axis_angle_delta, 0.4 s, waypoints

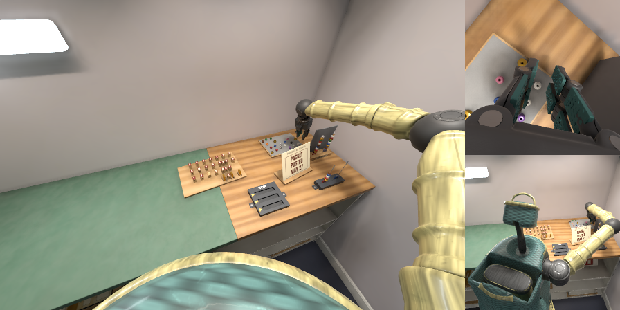R 1000 -316 91, 31 -27 -91, -66 -75 0, 25. Base. Camera 133 11 669, 72 10 -68, 14 -99 0

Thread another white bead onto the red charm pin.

position: -0.2 0.0 -4.8; rotation: 0.23 -0.80 0.55 0.1
base: 0.0 0.0 0.0
